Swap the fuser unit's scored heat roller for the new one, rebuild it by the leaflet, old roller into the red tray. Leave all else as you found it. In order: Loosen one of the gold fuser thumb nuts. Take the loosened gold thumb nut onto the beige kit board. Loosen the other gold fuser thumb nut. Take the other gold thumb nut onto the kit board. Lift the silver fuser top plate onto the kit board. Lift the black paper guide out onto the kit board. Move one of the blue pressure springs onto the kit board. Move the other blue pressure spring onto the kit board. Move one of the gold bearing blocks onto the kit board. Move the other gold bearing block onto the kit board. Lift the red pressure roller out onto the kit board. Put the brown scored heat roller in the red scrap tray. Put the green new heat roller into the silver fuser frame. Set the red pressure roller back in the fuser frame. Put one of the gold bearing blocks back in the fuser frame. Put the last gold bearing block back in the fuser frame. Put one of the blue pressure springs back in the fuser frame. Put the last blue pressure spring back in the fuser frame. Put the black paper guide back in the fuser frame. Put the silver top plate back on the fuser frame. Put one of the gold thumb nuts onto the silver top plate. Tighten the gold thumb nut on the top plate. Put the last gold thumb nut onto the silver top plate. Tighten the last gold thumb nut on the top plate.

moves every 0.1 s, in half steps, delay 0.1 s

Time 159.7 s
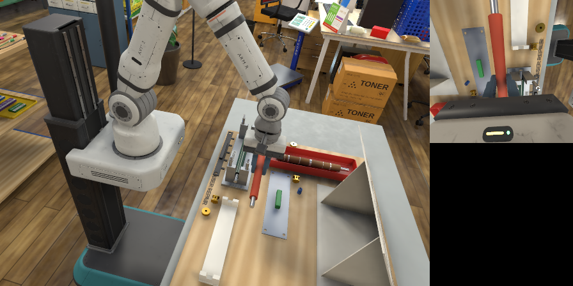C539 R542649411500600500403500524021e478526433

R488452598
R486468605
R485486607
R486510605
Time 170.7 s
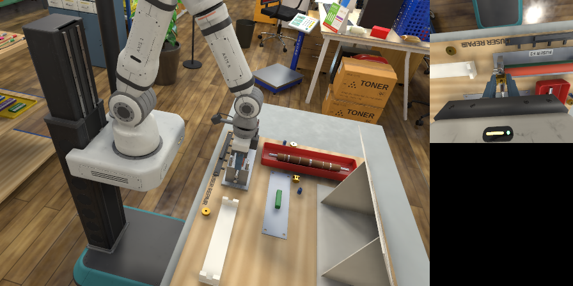C539 R530661421500600500524500597021e478526435

R500512500
R500510500
R500510500
R500510500
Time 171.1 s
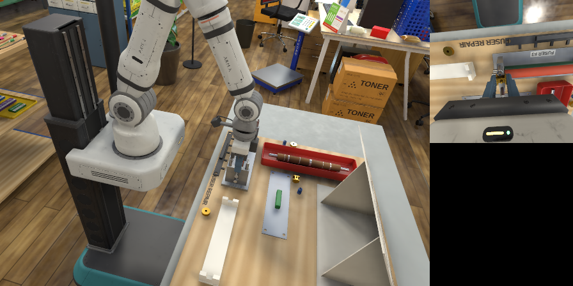C539 R530663421500600500524500597021e481527434

R500508500
hold
R499504501
hold
hold
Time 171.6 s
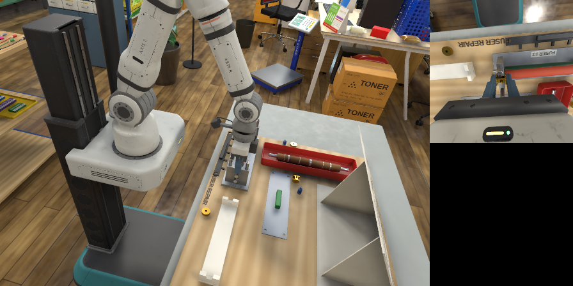C539 R530664421500600500524500597021e481527434

R500500500
hold
hold
hold
